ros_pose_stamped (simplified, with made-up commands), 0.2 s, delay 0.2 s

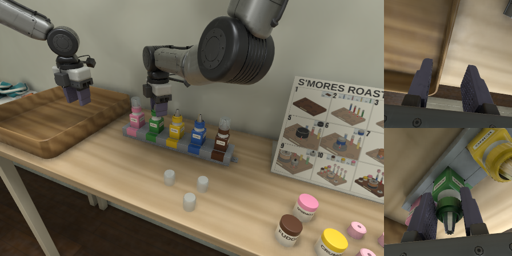R 216 99 113, 0 0 -100, -65 -76 0, 32. L 110 331 149, 0 0 -100, 0 -100 0, 40. Base. Camera -349 -199 422, 82 25 -51, 33 -94 6
right_pose: {position: {x: 0.2163, y: 0.0990, z: 0.1134}, orientation: {x: -0.939, y: 0.344, z: 0.000, w: 0.001}}
right_gripper: {position: 0.0322}
left_pose: {position: {x: 0.1099, y: 0.3306, z: 0.1495}, orientation: {x: 1.000, y: -0.002, z: 0.001, w: 0.000}}
left_gripper: {position: 0.0396}
base: {forward: 0.0000, left: 0.0000, turn_left: 0.000}

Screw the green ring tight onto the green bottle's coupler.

right_pose: {position: {x: 0.2161, y: 0.0991, z: 0.1136}, orientation: {x: -0.939, y: 0.344, z: 0.000, w: 0.001}}
right_gripper: {position: 0.0472}
left_pose: {position: {x: 0.1098, y: 0.3302, z: 0.1494}, orientation: {x: 1.000, y: -0.002, z: 0.001, w: 0.000}}
base: {forward: 0.0000, left: -0.0001, turn_left: 0.000}
